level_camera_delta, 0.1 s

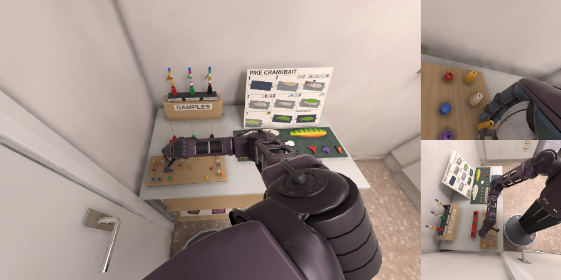R -180 635 346, 0 100 0, -76 0 65, 7, tips 12 29 105, 20 48 106, 5 50 106, -8 34 53, -18 33 47. Base. Head -34 54. Camera 668, 0 81 59, 100 0 0

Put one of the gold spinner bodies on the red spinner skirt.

R499468500500500500493t500505498i499497499m500497499r500501499l500500501 B500500500
